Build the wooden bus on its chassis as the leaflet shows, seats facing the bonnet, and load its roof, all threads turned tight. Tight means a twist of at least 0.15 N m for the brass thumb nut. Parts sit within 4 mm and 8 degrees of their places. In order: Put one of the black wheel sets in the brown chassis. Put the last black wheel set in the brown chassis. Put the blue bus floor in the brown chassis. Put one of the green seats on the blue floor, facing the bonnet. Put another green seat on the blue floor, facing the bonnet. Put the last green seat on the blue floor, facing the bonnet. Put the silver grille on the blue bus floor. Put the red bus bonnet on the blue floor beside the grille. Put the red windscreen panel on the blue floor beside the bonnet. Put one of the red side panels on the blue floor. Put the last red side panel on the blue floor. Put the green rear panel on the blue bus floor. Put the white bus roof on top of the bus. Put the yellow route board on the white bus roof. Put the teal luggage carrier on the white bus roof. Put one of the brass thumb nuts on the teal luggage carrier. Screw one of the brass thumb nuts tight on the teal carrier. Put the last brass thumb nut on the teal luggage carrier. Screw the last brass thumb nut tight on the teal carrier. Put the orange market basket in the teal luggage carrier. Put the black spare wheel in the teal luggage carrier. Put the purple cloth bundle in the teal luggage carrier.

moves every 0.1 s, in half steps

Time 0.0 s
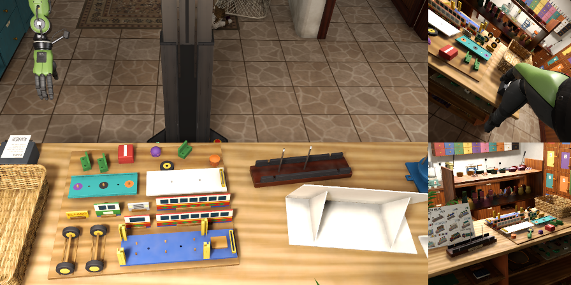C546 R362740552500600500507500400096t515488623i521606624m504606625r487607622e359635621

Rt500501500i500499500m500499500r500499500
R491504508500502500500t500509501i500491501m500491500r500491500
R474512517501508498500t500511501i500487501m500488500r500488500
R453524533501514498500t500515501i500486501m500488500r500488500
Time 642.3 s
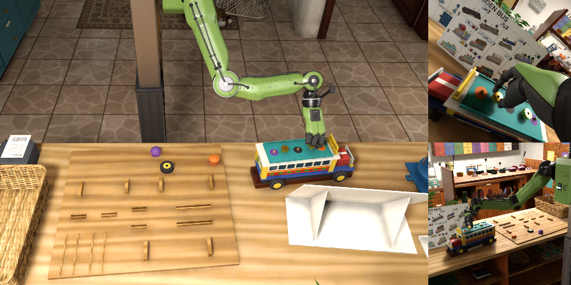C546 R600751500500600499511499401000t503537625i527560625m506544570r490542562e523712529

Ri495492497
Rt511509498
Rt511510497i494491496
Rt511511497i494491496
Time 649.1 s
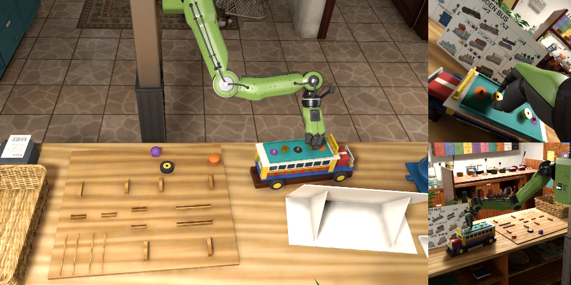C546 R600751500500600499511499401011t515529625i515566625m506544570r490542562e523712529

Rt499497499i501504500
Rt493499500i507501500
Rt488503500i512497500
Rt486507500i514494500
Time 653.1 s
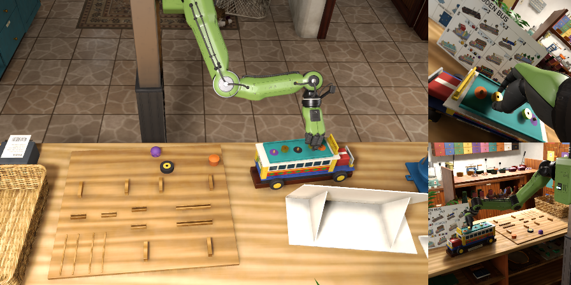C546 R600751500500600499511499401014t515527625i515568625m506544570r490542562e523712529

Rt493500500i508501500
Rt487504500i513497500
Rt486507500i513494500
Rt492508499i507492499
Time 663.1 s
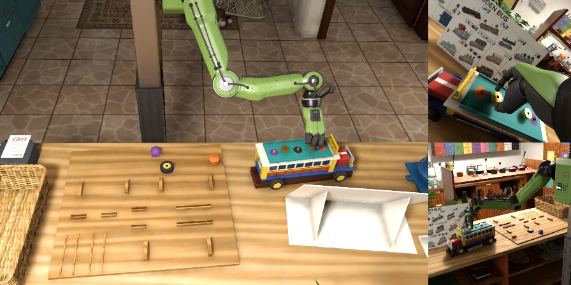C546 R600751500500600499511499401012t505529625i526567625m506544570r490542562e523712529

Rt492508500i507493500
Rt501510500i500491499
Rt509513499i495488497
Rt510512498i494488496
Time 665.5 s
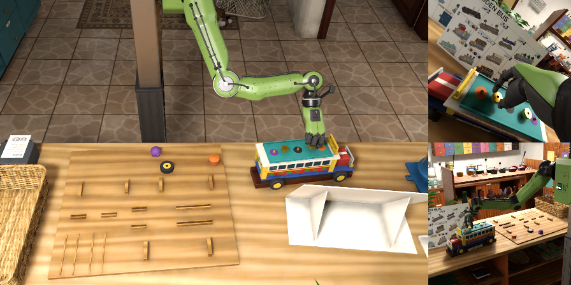C546 R600751500500600499511499401001t502536625i528560625m506544570r490542562e523712529

Rt511508499i495491497
Rt511508498i494491496
Rt512509497
Rt512510497i494491496
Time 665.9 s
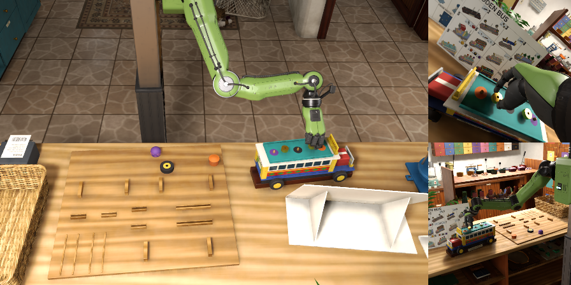C546 R600751500500600499511499401005t505533625i525562625m506544570r490542562e523712529

Rt512511497i494490496
Rt512512496i494489496
Rt512513496i496488496
Ri498487496
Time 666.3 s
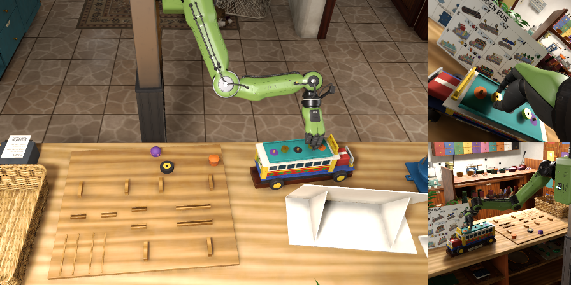C546 R600751499500600499511499401009t513530625i517565625m506544570r490542562e523712529

Rt504500500i498501500
Rt502497500i499504500
Rt500496500i500504500
Rt496498500i503503500
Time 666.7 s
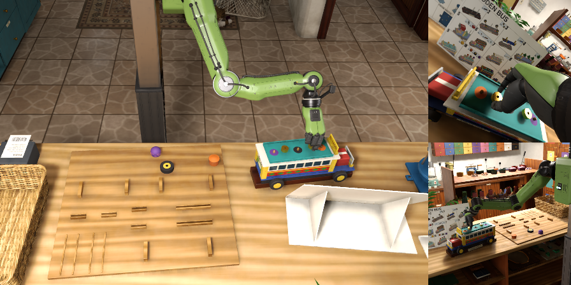C546 R600751500500600499511499401015t516527625i515569625m506544570r490542562e523712529

Rt490501500i509500500
Rt486505500i513496500
Rt487507500i512493500
Rt494508499i506492499
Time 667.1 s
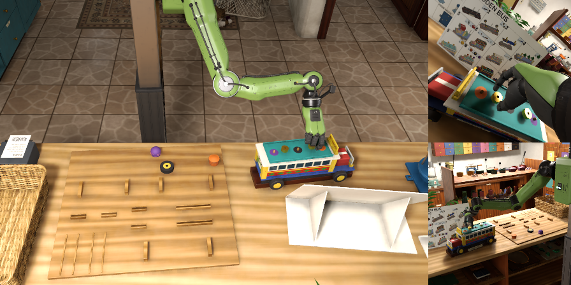C546 R600751500500600499511499401008t500531625i530564625m506544570r490542562e523712529

Rt503511499i499490498
Rt509513498i494488497
Rt512508499
hold
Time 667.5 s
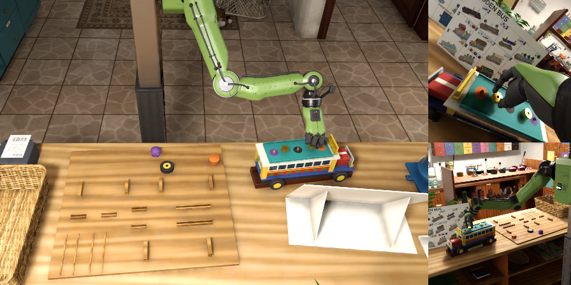C546 R600751500500600499511499401001t503536625i528560625m506544570r490542562e523712529

Ri495492497
Rt510509498i494491496
Rt511509497i494491496
Rt511510496i494490496
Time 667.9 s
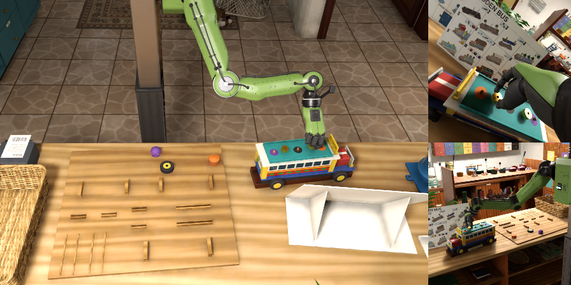C546 R600751500500600499511499401006t507533625i523563625m506544570r490542562e523712529

Rt512511496i495490496
Ri495489496
Rt509513496
Rt503500500i496501500
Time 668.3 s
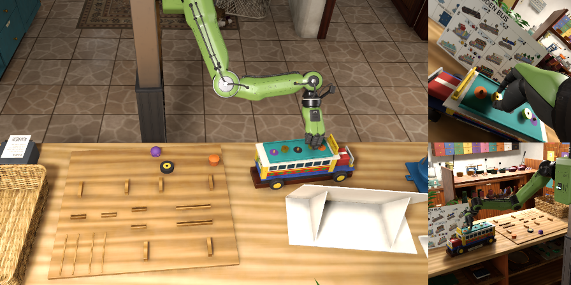C546 R600751499500600499511499401009t515530625i516564625m506544570r490542562e523712529

Rt502498499i498503500
Rt501496500i499505500
Rt499497500i502504500
Rt493499500i507501500
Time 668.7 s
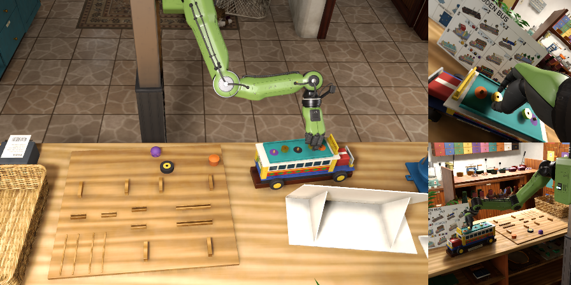C546 R600751500500600499511499401015t515527625i515569625m506544570r490542562e523712529

Rt488503500i512497500
Rt486506500i513494500
Rt491508500i509493500
Rt499510499i501491499
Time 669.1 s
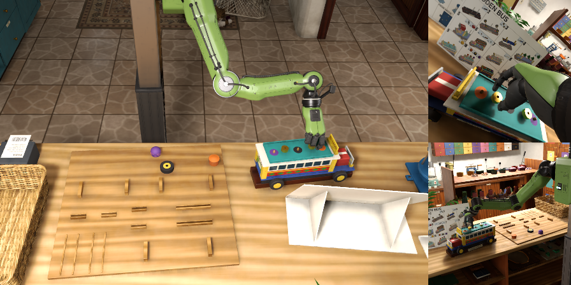C546 R600751500500600499511499401008t501531625i530564625m506544570r490542562e523712529

Rt507512499i495488498
Rt510513498i493487496
Rt511508499i495491497
Ri495492497
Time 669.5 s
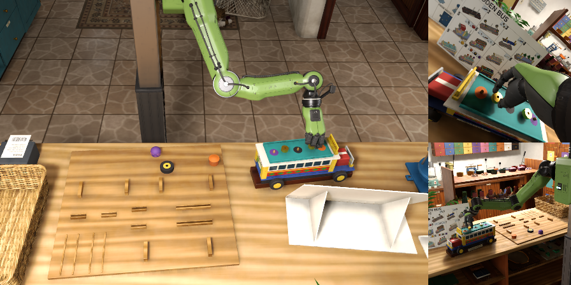C546 R600751500500600499511499401001t503536625i527560625m506544570r490542562e523712529

Rt511507498
Rt511508498i494491496
Rt512509497i494491496
Rt512510497i494490496
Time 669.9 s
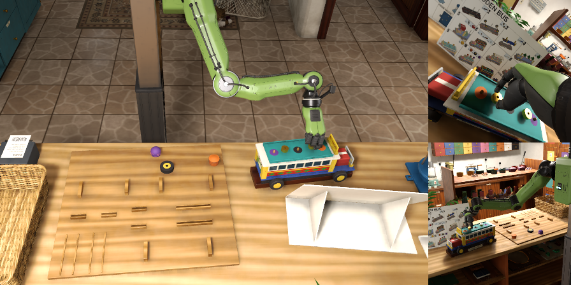C546 R600751499500600499511499401006t508532625i522563625m506544570r490542562e523712529

Rt512512496i495490496
Ri496489496
Rt509514496
Rt503499500i497501500
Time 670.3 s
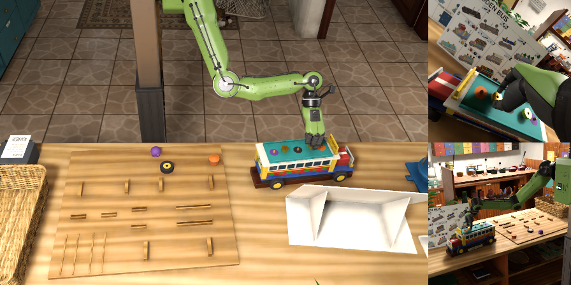C546 R600751500500600499511499401009t514530625i516565625m506544570r490542562e523712529

Rt502496500i499504500
Rt500496500i500505500
Rt496498500i505503500
Rt489501500i510499500
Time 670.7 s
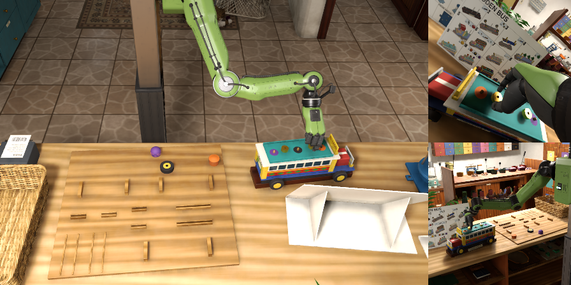C546 R600751500500600499511499401015t513527625i518569625m506544570r490542562e523712529

Rt486505500i513495500
Rt487507499i511493499
Rt496509499i504492499
Rt504512499i497490498
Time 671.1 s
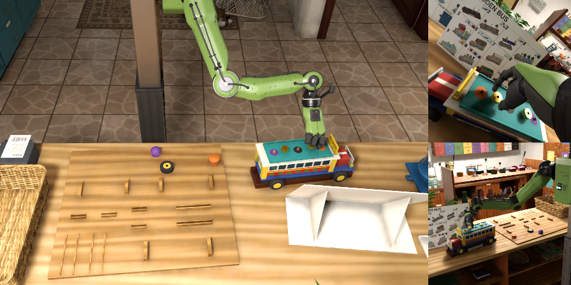C546 R600751500500600499511499401005t500533625i530563625m506544570r490542562e523712529

Rt510513499i494487497
Rt511508500i494490498
Rt511508499i495491497
Ri495491497
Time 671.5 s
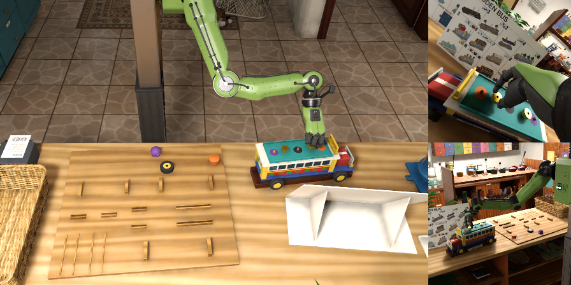C546 R600751500500600499511499401002t504535625i527561625m506544570r490542562e523712529

Rt511509498i494491496
Rt512509497i494491496
Rt513510497i494491496
Rt513512496i495489496
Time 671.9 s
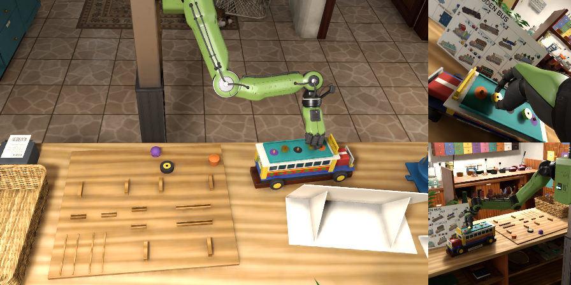C546 R600751500500600499511499401008t509532625i521564625m506544570r490542562e523712529

Ri495489496
Rt510514495i497488496
Rt504501499i497500499
Rt502498499i499503500
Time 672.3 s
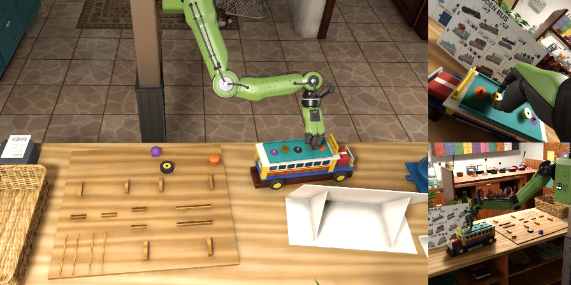C546 R600751500500600499511499401010t515530625i515566625m506544570r490542562e523712529

Rt501496500i499504500
Rt499498500i503503500
Rt492500500i508500500
Rt487504500i513497500
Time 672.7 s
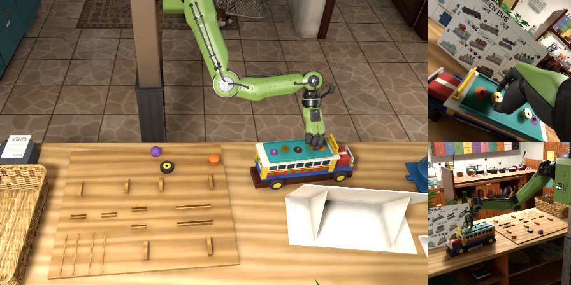C546 R600751500500600499511499401015t510527625i520569625m506544570r490542562e523712529

Rt486507500i513494500
Rt492508500i507493500
Rt501510499i500491498
Rt509513498i495488497
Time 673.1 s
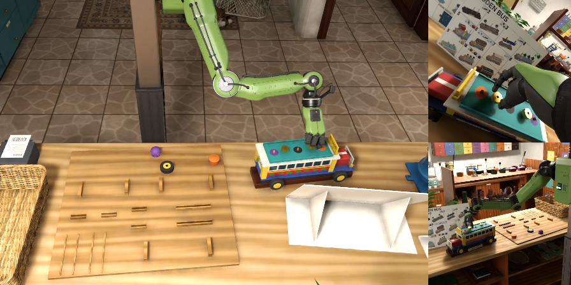C546 R600751500500600499511499401002t501536625i529561625m506544570r490542562e523712529

Rt511513498i494487496
Rt511508499i494491497
Rt511507499
Rt512508499i494491497
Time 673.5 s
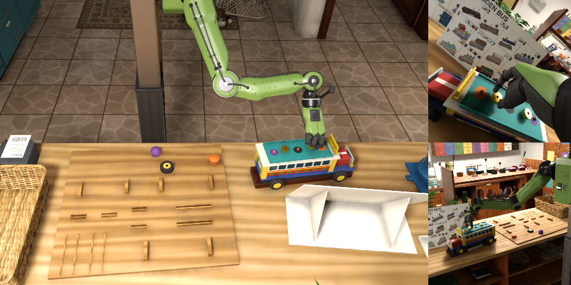C546 R600751499500600499511499401003t504535625i526562625m506544570r490542562e523712529

Rt512509497i494490496
Rt512510497i494490496
Rt511511496i494489496
Rt510513496i495489496
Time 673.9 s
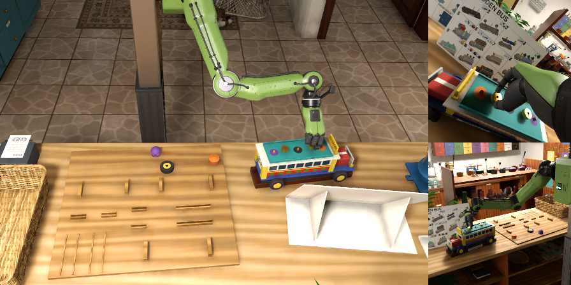C546 R600751499500600499511499401008t510531625i521564625m506544570r490542562e523712529

Rt509514496i496488496
hold
Rt502499499i498502500
Rt501496499i500505500
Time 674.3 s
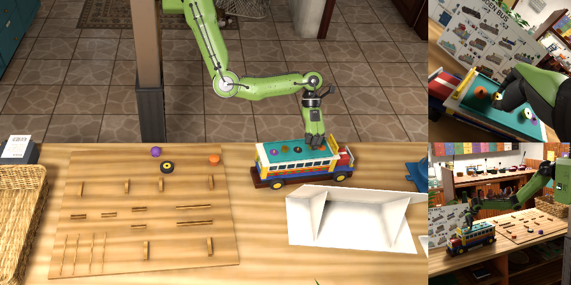C546 R600751500500600499511499401011t516530625i515566625m506544570r490542562e523712529

Rt499496499i501505500
Rt494498500i506502500
Rt488502500i511498500
Rt486506500i514494500
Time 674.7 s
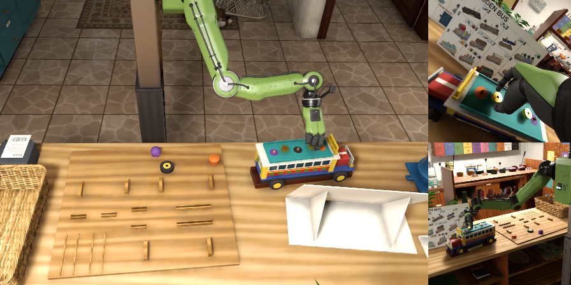C546 R600751500500600499511499401015t510527625i521569625m506544570r490542562e523712529

Rt490508500i510493500
Rt498509500i503492499
Rt506511499i496489497
Rt509513498i493487496
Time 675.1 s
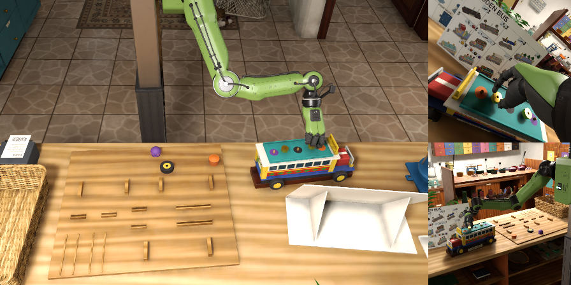C546 R600751500500600499511499401000t502536625i529559624m506544570r490542562e523712529

Rt511508500i495491498
Rt510507499
Rt511508499i495492497
Rt511508497i494492496
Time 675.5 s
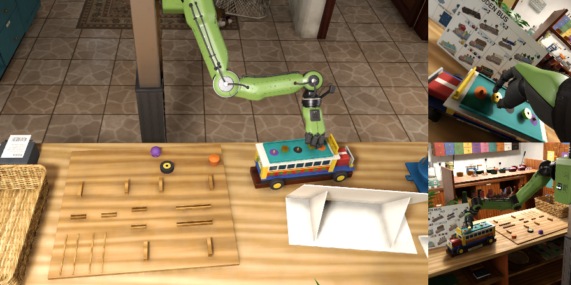C546 R600751500500600499511499401003t505535625i526561625m506544570r490542562e523712529

Rt511509497i493491496
Rt512510496i494491496
Rt511512496i494490496
Rt511513496
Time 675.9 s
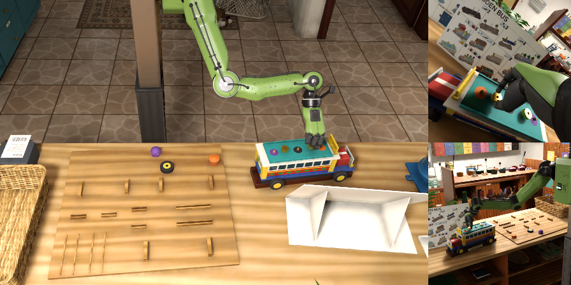C546 R600751499500600499511499401008t512531625i518564625m506544570r490542562e523712529

hold
Rt503500500i498501500
Rt501497499i498504500
Rt501496499i499505500
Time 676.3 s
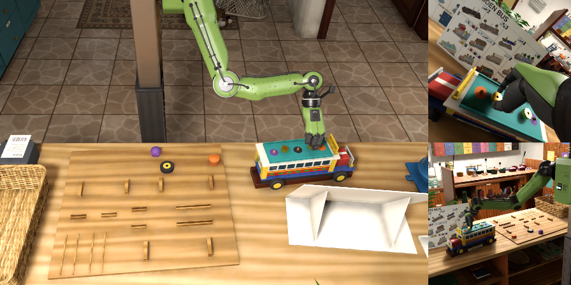C546 R600751500500600499511499401012t516529625i515567625m506544570r490542562e523712529

Rt497497500i503503500
Rt490500500i509500500
Rt485504500i513496500
Rt487507500i513493500
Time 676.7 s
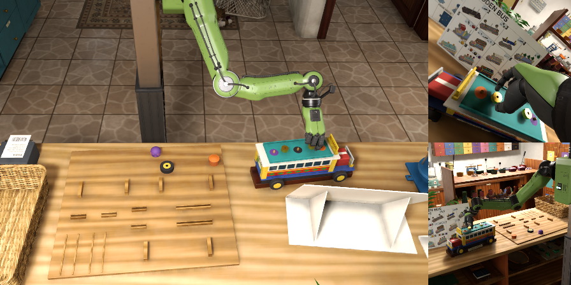C546 R600751500500600499511499401012t504529625i526567625m506544570r490542562e523712529

Rt494508500i506492500
Rt503511499i498490498
Rt509513499i493488497
Rt511509499
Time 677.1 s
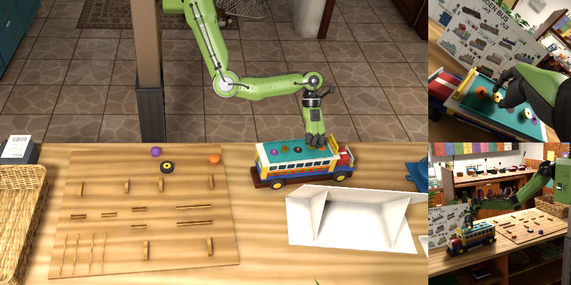C546 R600751500500600499511499401001t502536625i528560625m506544570r490542562e523712529

Rt511508499
Rt511508499i496491497
Rt511508498i495491496
Rt512509497i494491496
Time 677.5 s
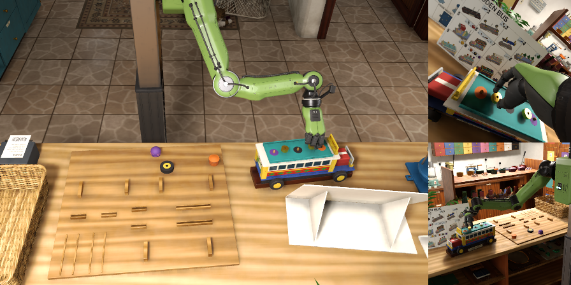C546 R600751500500600499511499401004t505534625i525562625m506544570r490542562e523712529

Rt512510497i493491496
Rt512511496i494490496
Rt511512496i495489496
Rt510514496i497488496
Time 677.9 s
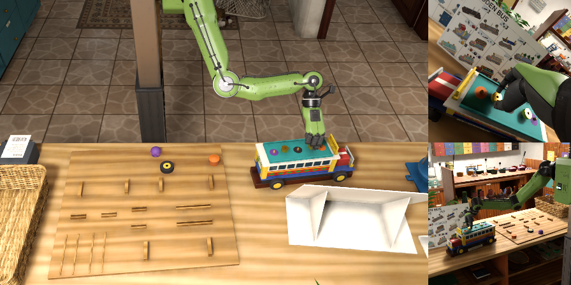C546 R600751500500600499511499401009t512530625i517565625m506544570r490542562e523712529

Rt505501500i497500500
Rt503499500i498503500
Rt502497500i499504500
Rt499497499i501503499
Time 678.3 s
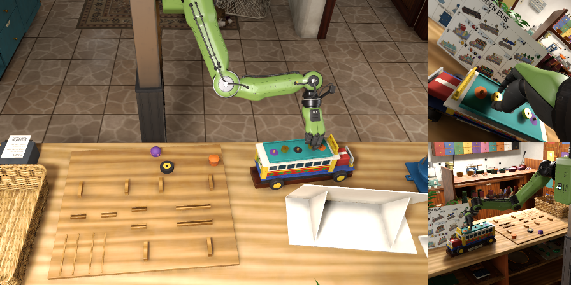C546 R600751500500600499511499401013t516528625i515568625m506544570r490542562e523712529

Rt493499500i507501500
Rt487503500i512498500
Rt486506500i514494500
Rt491508500i509493500
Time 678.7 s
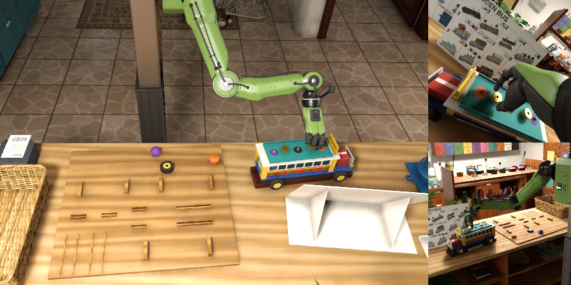C546 R600751500500600499511499401011t504529625i527567625m506544570r490542562e523712529

Rt499510499i501491499
Rt507512499i495488498
Rt510513498i493487496
Rt511508499i494491497
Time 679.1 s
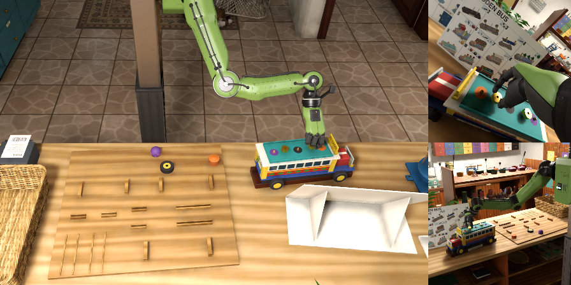C546 R600751500500600499511499401001t502536625i528560625m506544570r490542562e523712529

Rt511508499
Rt511508498
Rt512509497i495491496
Rt512510497i494491496
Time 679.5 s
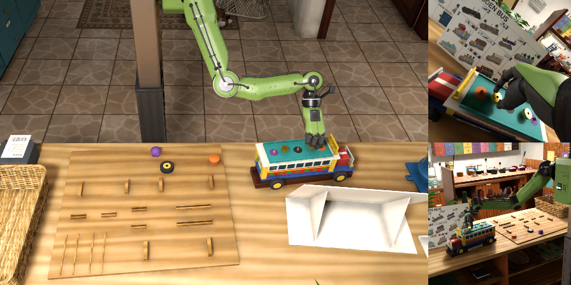C546 R600751499500600499511499401005t506533625i525562625m506544570r490542562e523712529

Rt513511497i494490496
Rt512512496i494489496
Rt511513496
hold
